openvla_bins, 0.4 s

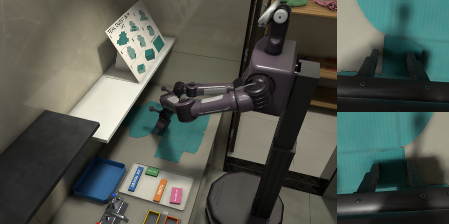R -4 -10 1904, -33 62 71, 32 -63 70, 50. L -65 107 1769, -33 63 70, 32 -63 71, 50. Base. Camera 1276, -2 -75 -66

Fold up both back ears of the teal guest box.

133 95 124 128 128 128 116 121 120 96 128 128 128 117 128 128 128
